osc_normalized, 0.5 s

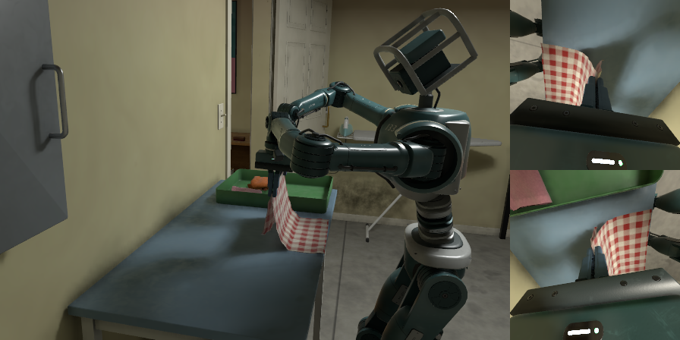R 460 -131 176, 4 1 -100, -100 -5 -4, 3. L 445 131 178, 5 0 -100, 100 4 5, 2. Base. Camera 209 1343 561, 23 -94 -25, -97 -24 2

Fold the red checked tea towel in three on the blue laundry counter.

[0.035, 0.003, 0.020, -0.003, 0.014, 0.001, 0.90, 0.039, 0.004, 0.020, -0.003, 0.012, 0.000, 0.99, 0.000, 0.000, 0.000]
